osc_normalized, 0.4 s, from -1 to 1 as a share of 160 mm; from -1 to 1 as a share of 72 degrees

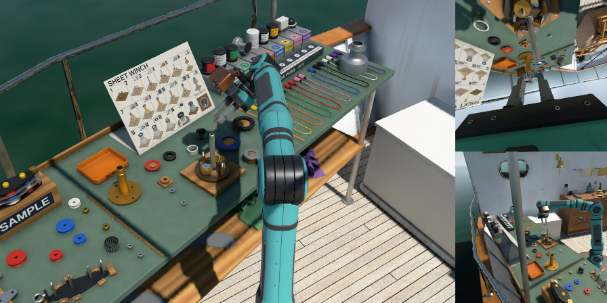R 632 -191 228, 7 79 -61, -100 8 0, 26. Base. Camera -468 518 1168, 64 -43 -64, -56 -83 0

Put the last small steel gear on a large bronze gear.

[-0.020, -0.036, -0.331, -0.005, -0.003, -0.010, 0.99, 0.000, 0.000, 0.000]
